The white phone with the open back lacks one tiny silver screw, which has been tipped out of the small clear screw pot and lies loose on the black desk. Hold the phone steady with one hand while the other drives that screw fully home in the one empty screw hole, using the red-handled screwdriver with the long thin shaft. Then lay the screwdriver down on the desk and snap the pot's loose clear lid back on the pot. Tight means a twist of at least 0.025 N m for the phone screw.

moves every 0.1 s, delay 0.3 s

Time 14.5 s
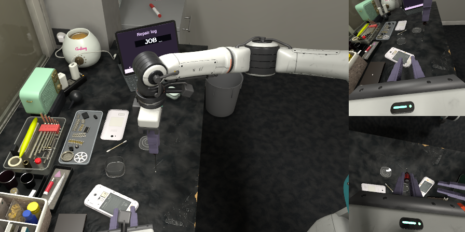C545 R486672395500600500492500400017e553618425 L468687356487559580599500516030e545644270

hold
hold
R500498500
R500496500
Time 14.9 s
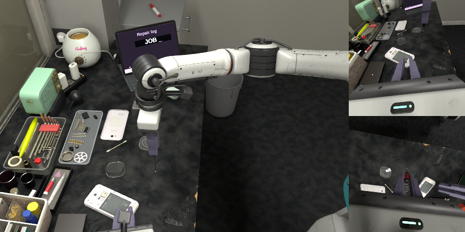C545 R485674395500600500492500400017e553618425 L468687356487559580599500516005e545644270

R500492500
R500489500
R500489500
R500490500
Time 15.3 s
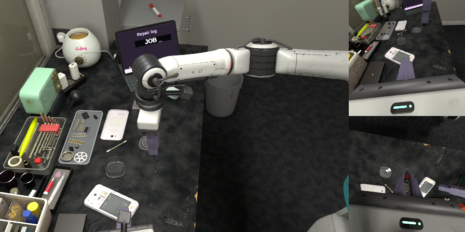C545 R485674395500600500492500400017e553618425 L468687356487559580599500516000e545644270

R500494500
hold
hold
hold
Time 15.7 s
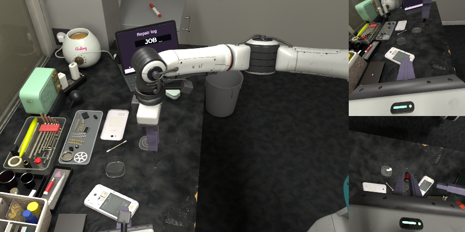C545 R485669396500600500492500400017e553616425 L468687356487559580599500516000e545644270

R498491495500499500500
R495483487500497501500 L500501501
R489486474500495501500 L499507504
R484493463500494501500 L499514508
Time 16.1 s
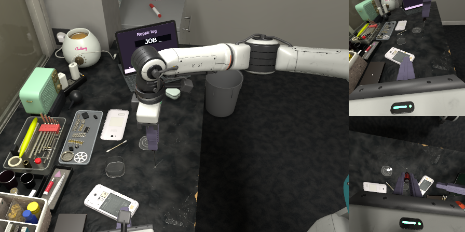C545 R485669396500600500492500400017e553616425 L468687356487559580599500516000e545644270

R481497457500493502500 L498517509
R481499457500493502500 L498516508
R484508465500494502500 L499511504
R489516475500495502500 L500508501
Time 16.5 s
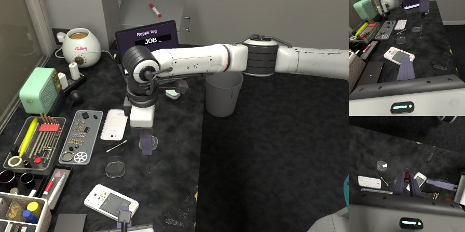C545 R481663385499600499498499400017e549611415 L468690358487559580599500516000e545644273

R494519487 L500506501
R498517496 L500504501
R500510501
L500504499
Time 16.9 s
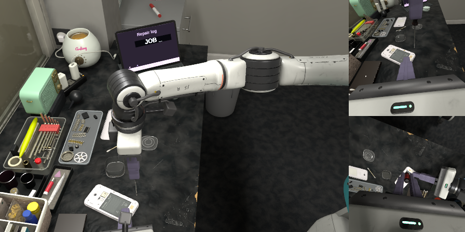C545 R474666369497600500508500400017e546607397 L468695360487558580599500516000e545644277

R499500500
hold
hold
hold
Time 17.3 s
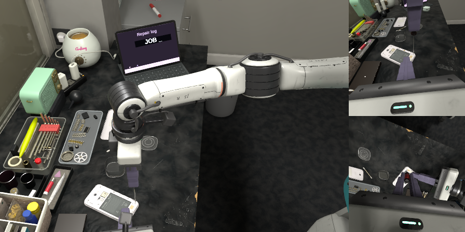C545 R474671368497600499509500400017e546610396 L468696360487558580599500516000e545644278

hold
hold
hold
hold
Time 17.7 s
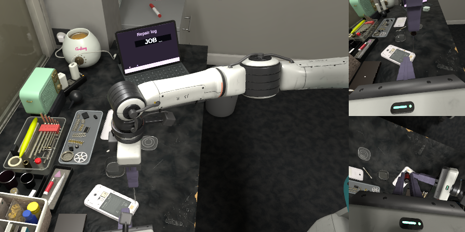C545 R474671368497600499508500400017e546609396 L468696360487558580599500516000e545644278

hold
hold
R499502501
R499503501
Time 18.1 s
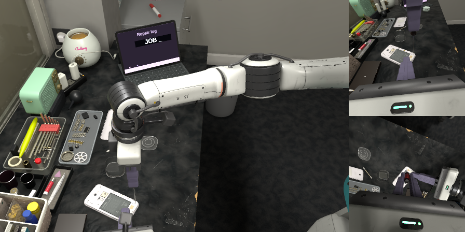C545 R474671368497600499508500400017e546609396 L468696360487558580599500516000e545644278

R499503500
R500502500
hold
hold
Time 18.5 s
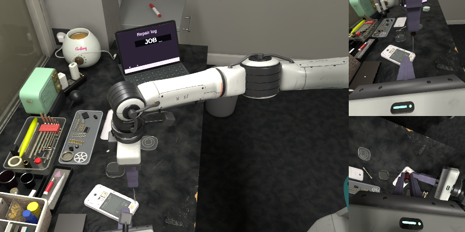C545 R474672368497600499508500400017e546610395 L468696360487558580599500516000e545644278

hold
hold
hold
hold
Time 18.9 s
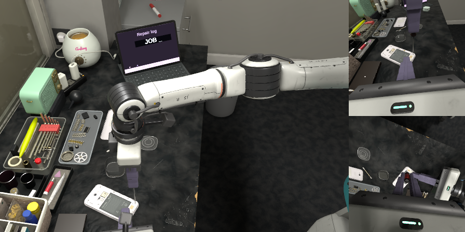C545 R474672368497600499508500400017e546610396 L468696360487558580599500516000e545644278

hold
hold
hold
R499502500500505500500
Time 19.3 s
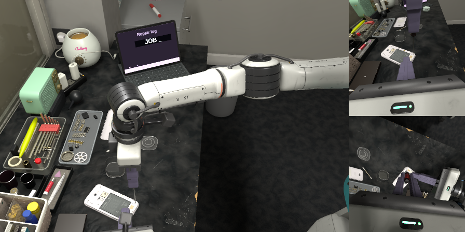C545 R474672368497600499508500400017e546610396 L468696360487558580599500516000e545644278

R499504500500511500500
R499505500499518500500
R500504500499525500500
R500505500499534500500
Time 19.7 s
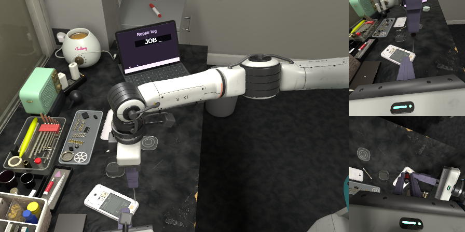C545 R474672368497600499505500400017e546610395 L468696360487558580599500516000e545644278

R500506500498541499500
R500506500498541499500
R500506500498539500500
R500506500498538500500
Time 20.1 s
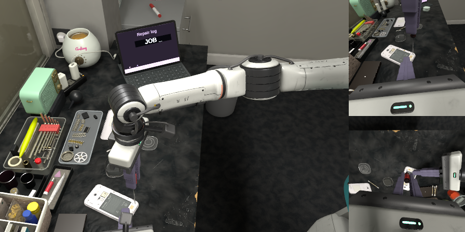C545 R474673368496600500467498405017e546610395 L468696360486558580599500516000e545644278

R500506501498535499500
R500506500499522499500
hold
hold
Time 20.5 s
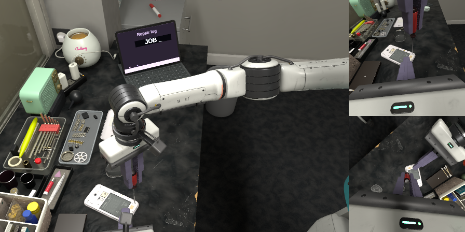C545 R474673368496600499419496441017e546611396 L468696360486558580599500516000e545644278

hold
R500503501e499504497
R500501501
R500500500
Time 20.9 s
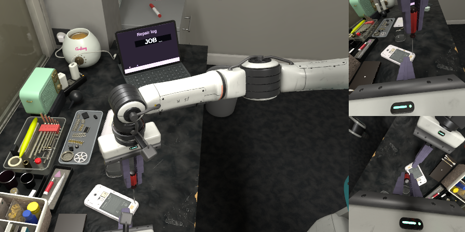C545 R474673368496600499409496458017e546611395 L468696360486558580599500516000e545644278

R500499500
hold
hold
hold
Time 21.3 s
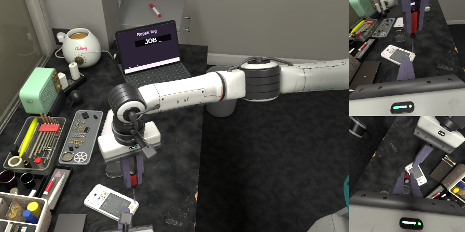C545 R474673368496600499409496458017e546612395 L468696360487558580599500516000e545644278

hold
hold
R500501501
hold
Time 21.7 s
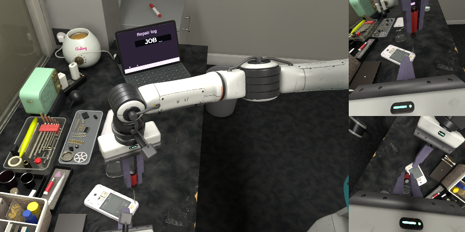C545 R474673368496600499410496458017e546612395 L468696360487558580599500516000e545644278

hold
hold
R500500499
hold
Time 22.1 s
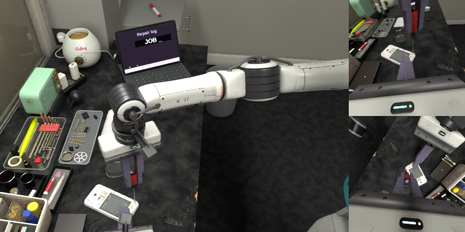C545 R474673368496600499410496458017e546612395 L468696360487558580599500516000e545644278

hold
hold
R500501500
hold
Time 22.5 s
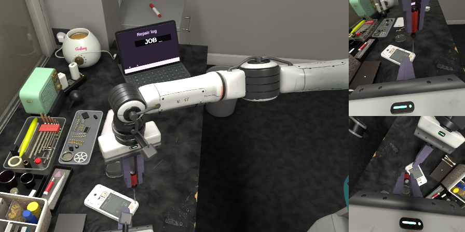C545 R474673368496600499410496458017e546612395 L468696360487558580599500516000e545644278

R500502500
hold
R499502500
hold
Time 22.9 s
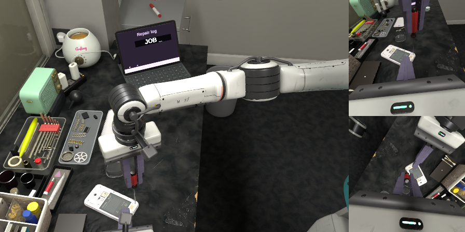C545 R474673368496600499410496458017e546612396 L468696360487558580599500516000e545644278

hold
R500503501499523500500
R500504501498546500500
R500504500498553499500
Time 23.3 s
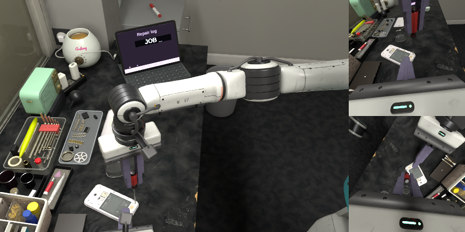C545 R474673368497600499410497458017e546612395 L468696360486558580599500516000e545644278

R500504500498554499500
R500504500498554499500
R500504501498554500500
R500504500498554500500
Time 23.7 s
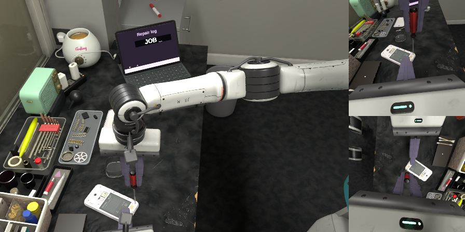C545 R474673368496600499401497511017e546612395 L468696360486558580599500516000e545644278

R499504500498554499500
R499502500498554499500
R499502500498554500500e501506498
R500502500498554500500
